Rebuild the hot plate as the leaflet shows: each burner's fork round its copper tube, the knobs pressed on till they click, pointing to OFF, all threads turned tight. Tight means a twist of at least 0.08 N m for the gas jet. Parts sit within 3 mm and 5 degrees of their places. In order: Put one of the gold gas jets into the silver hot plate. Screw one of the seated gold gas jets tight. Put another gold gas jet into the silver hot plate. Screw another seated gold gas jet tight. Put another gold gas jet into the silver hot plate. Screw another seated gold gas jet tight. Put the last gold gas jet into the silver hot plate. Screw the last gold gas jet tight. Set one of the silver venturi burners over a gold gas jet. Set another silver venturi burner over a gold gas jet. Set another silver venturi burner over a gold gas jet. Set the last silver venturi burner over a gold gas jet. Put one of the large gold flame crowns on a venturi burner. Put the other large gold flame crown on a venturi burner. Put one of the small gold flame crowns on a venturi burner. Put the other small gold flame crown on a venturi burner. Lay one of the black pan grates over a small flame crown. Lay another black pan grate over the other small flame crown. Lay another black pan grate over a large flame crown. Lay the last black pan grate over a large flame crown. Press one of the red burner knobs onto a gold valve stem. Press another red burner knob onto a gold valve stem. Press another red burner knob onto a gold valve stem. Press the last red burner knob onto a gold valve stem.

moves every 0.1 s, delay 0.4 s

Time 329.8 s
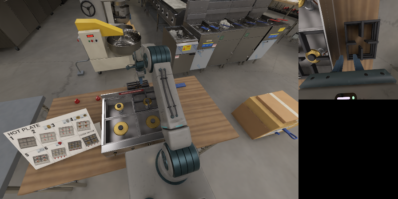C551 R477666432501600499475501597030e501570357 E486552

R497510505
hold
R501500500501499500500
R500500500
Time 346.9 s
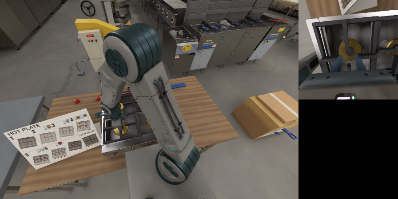C551 R450668330501600500477500597039e486532307 E486552

hold
hold
hold
R496498502496500502500
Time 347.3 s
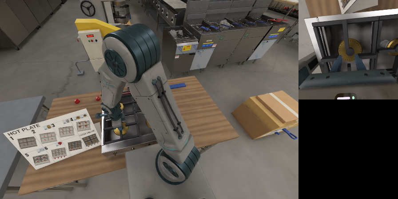C551 R450668330501600500477500597039e486532307 E486552

R493500504493500504500
R495503505494500504500
R499504503
R502502501
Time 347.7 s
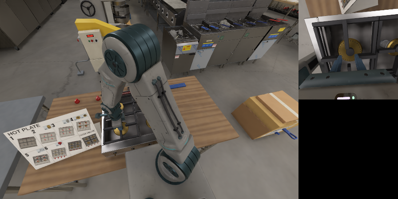C551 R449668330500600498476502597039e486533309 E486552

R502499503
R503498504501500499500
R502499503503500498500
R500501502505500498500
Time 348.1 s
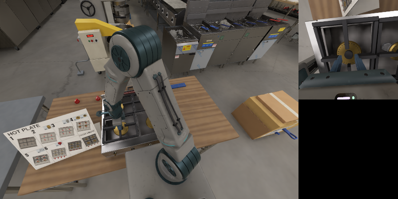C551 R448671332497600493476506597039e487535315 E486552

R500502501505499499500
R499502501503500499500
R499503500
hold
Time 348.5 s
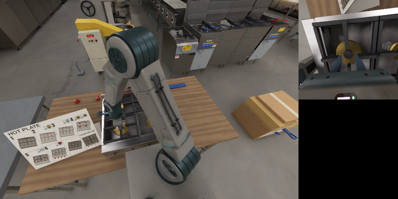C551 R449673332500600496477504597039e484536313 E486552

hold
hold
hold
R499499500
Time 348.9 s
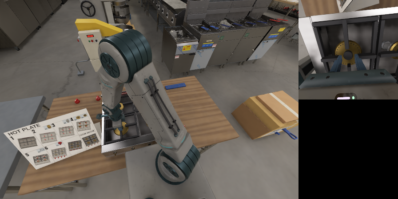C551 R448674332501600500477500597039e481536312 E486552

R499499500498500500494
hold
hold
hold
R500498499
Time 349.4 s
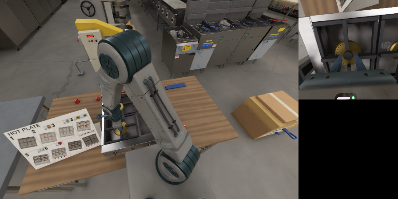C551 R448674332501600500477500597033e481536311 E486552

R500490499500500500500
R500479500
R501466500
R501463500
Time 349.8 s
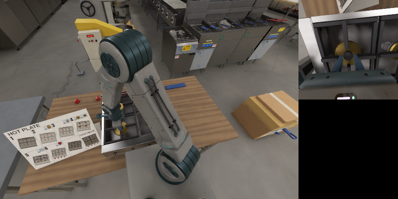C551 R448674332501600499477502597033e482536312 E486552

R500476500
R500492500
hold
hold
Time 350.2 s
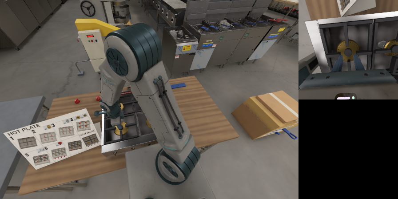C551 R448662332500600499477501597033e489530306 E486552

R497499525e497506510
R494500551e495512523
R493501568500500500500e494516532
R494500567e495518533
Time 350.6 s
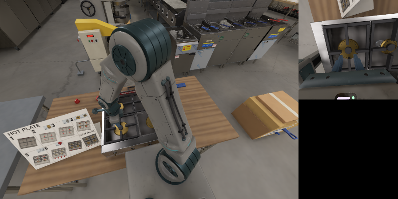C551 R448660332501600499477501597033e491529305 E486552

R495499566e496519533
R496500566501499500500e497521533
R499500566e498522533
R503500565e500523533
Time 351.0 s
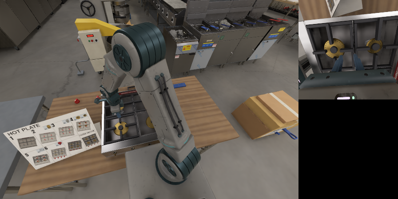C551 R446660355501600499477501597033e488535316 E486552

R508499565e503524532
R512500565e505526532
R517500564e507527531
R520500562
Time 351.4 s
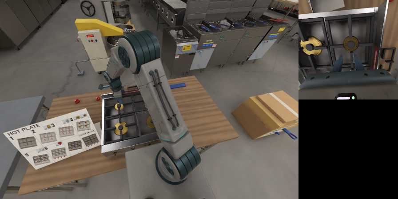C551 R446660381501600499476501597033e488544330 E486552

R524500561
R527502560501499501497
R529505559
R530510557
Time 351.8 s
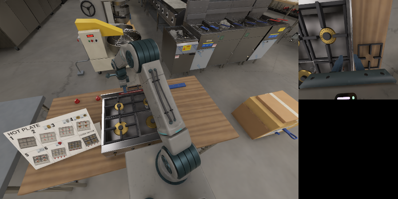C551 R452660407501600499476501597033e490555343 E486552

R527520553
R524533547
R515548531
R508558516
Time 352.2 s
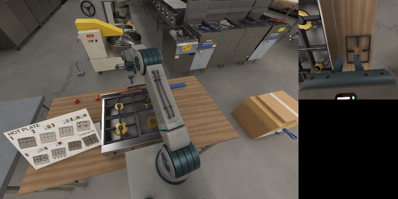C551 R464662430501600499475501597030e495570355 E486552

R501559504
R500552501
R499532500
R499512500
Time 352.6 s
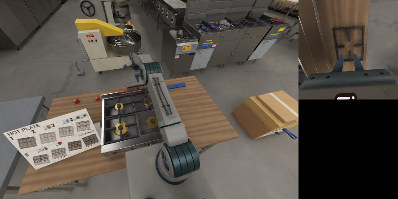C551 R471679443501600499475501597030e497593364 E486552

R499500500501500500500
hold
hold
R500510500
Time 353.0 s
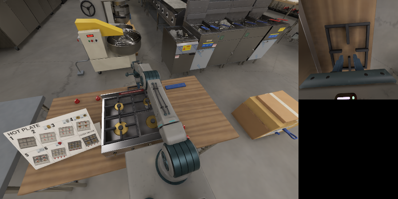C551 R471694444501600499475501597030e497603366 E486552

R501520500500501500500
R501527500500502499500
R501525501
R501523500
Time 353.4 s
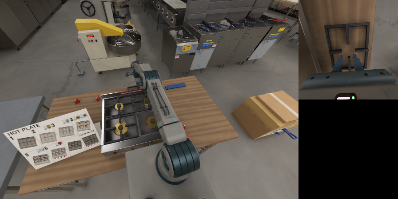C551 R471694444501600500475500597030e496603366 E486552

R501521500
R500515500
R500510500
R500504501
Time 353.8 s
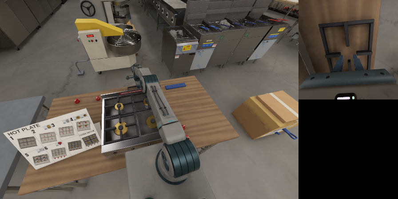C551 R471705444502600500476501597030e496612367 E486552

R500502500500500500523
R500501500
hold
hold
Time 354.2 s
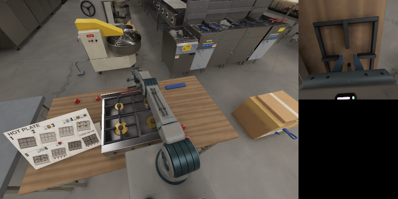C551 R471709444502600500476500597030e496617366 E486552

hold
R500501500
hold
hold
hold
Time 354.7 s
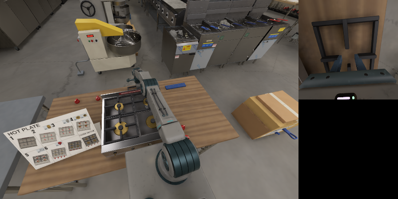C551 R471710444502600500476500597039e496617366 E486552

hold
R500498500
R500485500
R500467500
R500445501501501501500
R500433500501502501500
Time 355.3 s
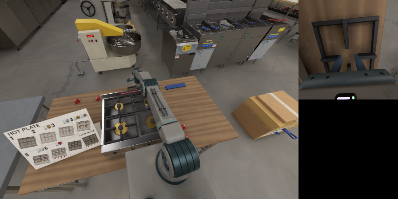C551 R471710444502600500476500597039e496617366 E486552

R500431500500502500500
R500433500500502500500
R503433500500502500500
R509433499501503500500
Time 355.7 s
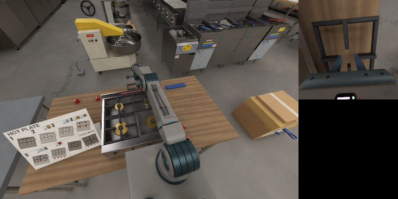C551 R471694443501600500478500597039e497602366 E486552

R520437498500504500500
R531444497500505500500
R546458496500507500500
R555471496501508500500
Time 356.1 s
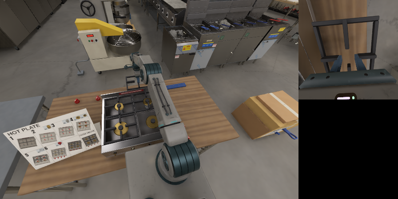C551 R473669443502600500481500598039e498586363 E486552

R561484495500508500500
R561491495500508500500
R561495494500508500500
R557495494500507500500e523486494
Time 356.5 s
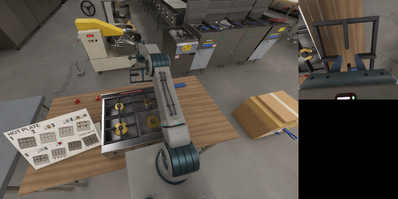C551 R489653442502600500490500600039e508572359 E486552

R538495495500504500500e514492496
hold
hold
R497495500
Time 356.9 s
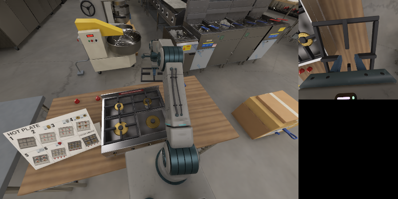C551 R510652440501600500500500600039e517566357 E486552

hold
hold
hold
B497500502
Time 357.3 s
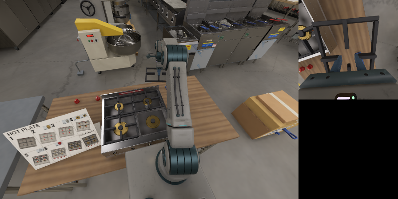C551 R516652439501600500502500600039e521564356 E486552

B490500508
B480500517
B469499528
R499494497 B458498538
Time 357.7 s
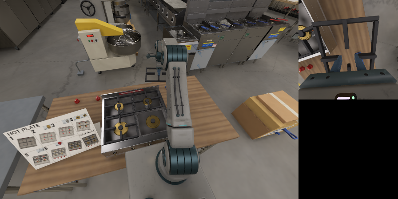C551 R517652439501600500502500600039e520564356 E486552

R498494497 B449498546
R498494497 B442497550
B436497555
B431496560
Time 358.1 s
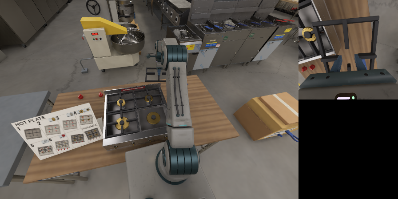C551 R517652439501600500502500600039e520564356 E486552

B427495562
B426495563
R500495499 B426495561
B429496558
